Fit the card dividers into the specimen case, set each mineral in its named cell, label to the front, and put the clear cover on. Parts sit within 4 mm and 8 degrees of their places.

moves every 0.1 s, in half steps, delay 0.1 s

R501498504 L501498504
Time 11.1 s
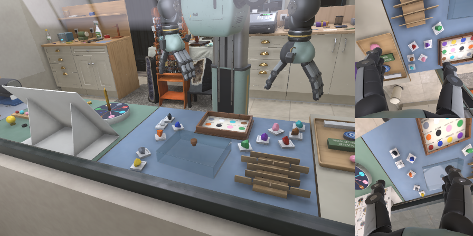C527 R492563472501600500576500434126t500425645i523574647m500574647r477574647e455467533 L584570421500600500424501565126t500576645i523426647m500426647r477426647e627452465

R501492504 L501492504
R498480502e503484497 L501478504e497484497
R499464504e502466498 L499462504e497466495
R499452504e502456498 L499452504e495456495
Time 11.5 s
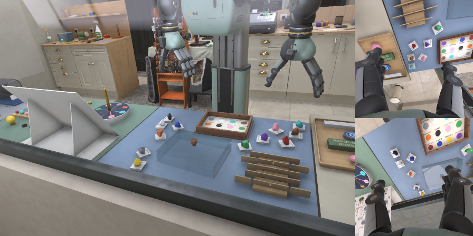C527 R492560472501600500576500434126t500425645i523574647m500574647r477574647e455465533 L584567421500600500424500565126t500576645i523426647m500426647r477426647e627450465

R501450504e503456497 L501450504e495456497
R501456504e503460497 L500456502e497460497
R501468504e503468495 L500468502e496470493
Le496486493
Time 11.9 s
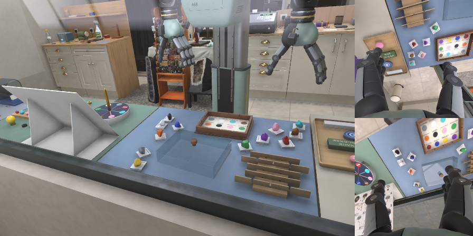C527 R492550472501600500576500434126t500425645i523574647m500574647r477574647e455455533 L584557421500600500424501565126t500576645i523426647m500426647r477426647e627440465

hold
hold
L499494504
hold
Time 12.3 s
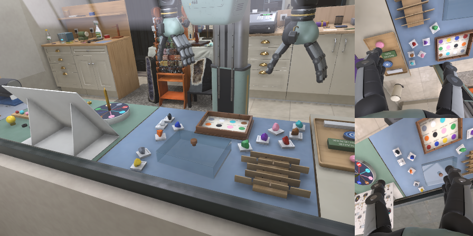C527 R492550472501600501576500434126t500425645i523574647m500574647r477574647e455453533 L584557421500600500424500565126t500576645i523426647m500426647r477426647e627438464

hold
L497498505 B500501501
L493498506 B501502502
L490498508500502500500 B503503504
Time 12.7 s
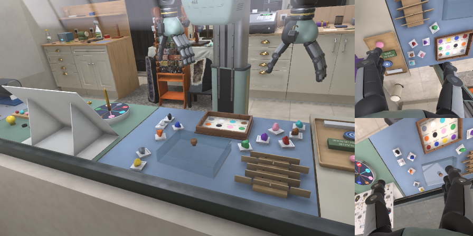C527 R493549472501600500576500435126t500425645i523574647m500574647r477574647e455453533 L584556421500600500424501565126t500576645i523426647m500426647r477426647e627438465

L486498509500504500500 B504504506
L480498512500504500500 B504505508
L477498515500504500500 B505506510
L474496520498504500500 B506508511
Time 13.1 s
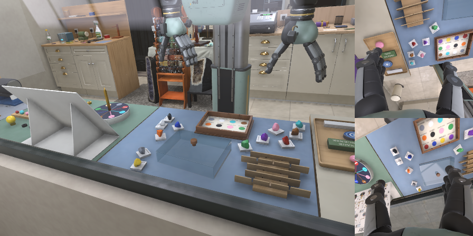C527 R495549468501600501577500436126t500425645i523574647m500574647r477574647e456453529 L584557421501600500424500565126t500576645i523426647m500426647r477426647e628438463

L470496523500504500500 B507509512
L468498521500506500500 B508509514
L464500522500506500500 B509510515
L460498525500506500500 B509511516
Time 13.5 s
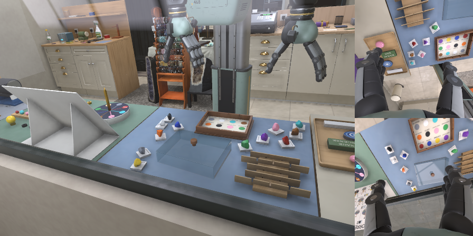C527 R500549461501600500579500439126t500425645i523574647m500574647r477574647e459453520 L584556421501600500424501565126t500576645i523426647m500426647r477426647e629437460

R498498502 L459496527500506500500 B509512517
L459498527500508502500 B509512518
L459498527500508502500 B510512518
L457498530500508500500 B510513518
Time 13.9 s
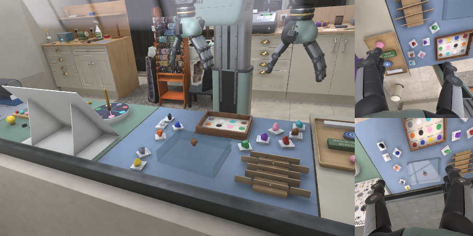C527 R508549452501600501583500444126t500425645i523574647m500574647r477574647e463453509 L584556421500600500424500565126t500576645i523426647m500426647r477426647e632436455

L455496528500508500500 B510513518
L453498530500506500500 B510513519
L455498528500506500500 B510512519
L455498528500508500500 B510512518
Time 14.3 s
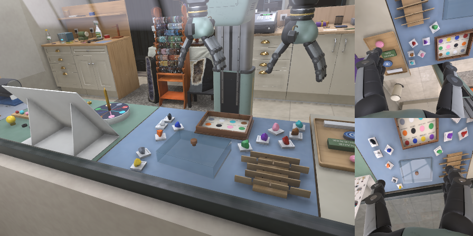C527 R516549443501600501586500448126t500425645i523574647m500574647r477574647e469453497 L584556421501600500424501565126t500576645i523426647m500426647r477426647e633434450

L457498528500508502500 B510512517
L459498529500506502500 B510512517
L463498526500506500500 B509512517
L462498524500506500500 B508511516
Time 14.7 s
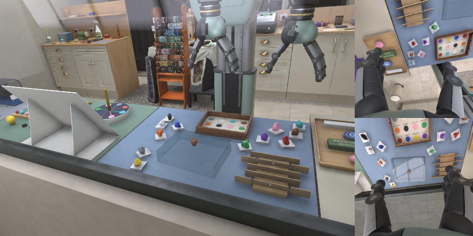C527 R525549434501600501588500453126t500425645i523574647m500574647r477574647e474453486 L584556422501600500424501565126t500576645i523426647m500426647r477426647e634433445

L466496522500506500500 B508510514
L468498521500506500500 B507508513
L469498519 B506508511
L475498518500504500500 B505507510
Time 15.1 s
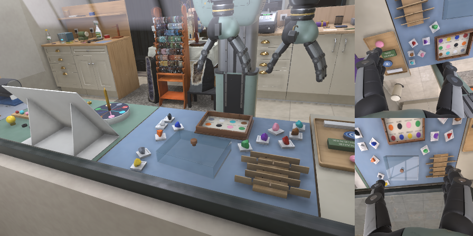C527 R532549428501600501590500457126t500425645i523574647m500574647r477574647e479453477 L584557421501600500424501565126t500576645i523426647m500426647r477426647e634431441

L481496514 B505506509
L484498512500502500500 B504504507
L486498509500502500500 B503503505
L490498508 B502502503
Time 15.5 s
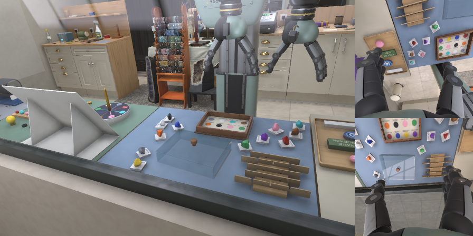C527 R536549424501600501591500459126t500425645i523574647m500574647r477574647e483453472 L584556421501600500424501565126t500576645i523426647m500426647r477426647e635431439

hold
hold
hold
hold
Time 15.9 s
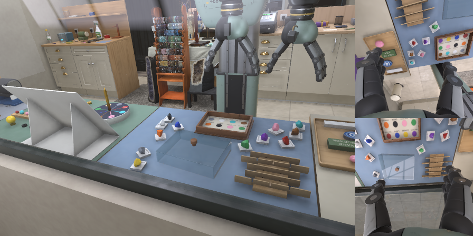C527 R536549424501600501591500459126t500425645i523574647m500574647r477574647e483453471 L584556422501600500424501565126t500576645i523426647m500426647r477426647e634430438

hold
hold
L500498502
L504496499498496500500
L509494492498492500500
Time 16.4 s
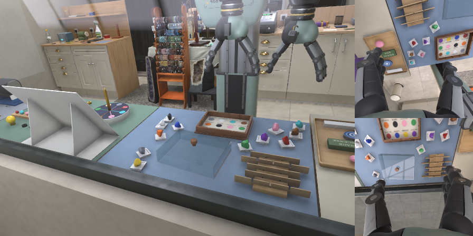C527 R537549424501600501591500459126t500425645i523574647m500574647r477574647e483453471 L584556421501600500424501565126t500576645i523426647m500426647r477426647e635431438

L515490485496488501500
L522488477494484501500
L529486471493478504500
L536484468493474504500e535498519
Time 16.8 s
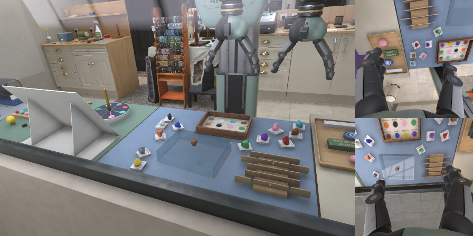C527 R537549424501600501591500459126t500425645i523574647m500574647r477574647e483453471 L588555417500600497417502556126t500576645i523426647m500426647r477426647e639431440

L542482465493470504500e538498523
L547482463493466506500e544504525
L554484464491464508500e553510528
L560484463491460508500
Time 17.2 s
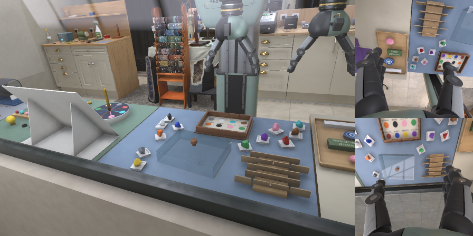C527 R537549424501600501591500459126t500425645i523574647m500574647r477574647e483453471 L599551408497600491406500535126t500576645i523426647m500426647r477426647e649431445

L563488468494456509500
L564494472494454511500
L564500476496452511500
L564506482499452515500
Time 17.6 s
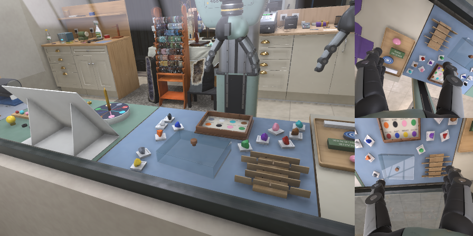C527 R537549424501600501591500459126t500425645i523574647m500574647r477574647e483453471 L613550401492599485400492502126t500576645i523426647m500426647r477426647e663436453

L559514487501452516500
L554526495504450518500e557558529
L545536499506452517500e554568523
L532546505508454521500e549578520
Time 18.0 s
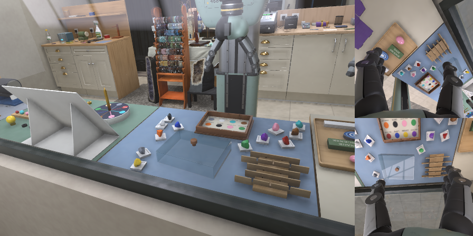C527 R537549424501600501591500459126t500425645i523574647m500574647r477574647e483453471 L625555398485597483408480465126t500576645i523426647m500426647r477426647e677446461

L517554511513456522500e542584514
L501560514517458521500e534592505
L485566517521462520500e523598495
L469568519521466520500e512598487
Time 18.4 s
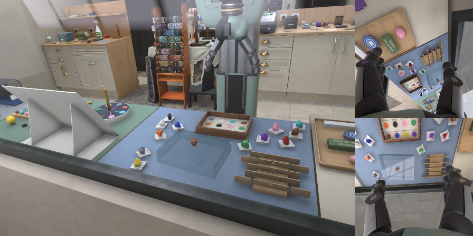C527 R537549424501600501591500459126t500425645i523574647m500574647r477574647e483453471 L628568400474596487429472435126t500576645i523426647m500426647r477426647e686464465

L451570521523470520500e502596479
L437566522524476517500e491594469
L425564524526480515500e482594463
L415558524525484513500e470586455
